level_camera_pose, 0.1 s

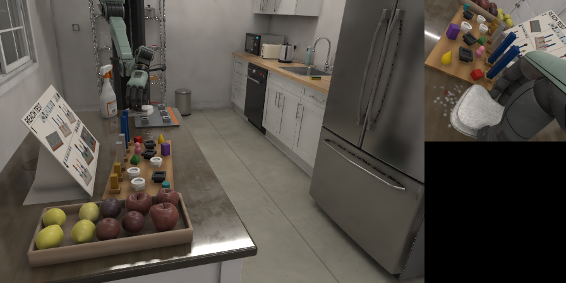R -317 419 1391, -2 99 -10, -13 -10 -99, 50, tips 19 17 149, 27 86 151, 5 86 151, -16 91 146. Base. Camera 1462, 2 39 92, 100 -4 0
R421605598498599490487490401050t500500500i500500500m500500500r500500500 B500500500

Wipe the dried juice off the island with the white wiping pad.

R425609596500600490501490400035t500509500i500496499m500496499
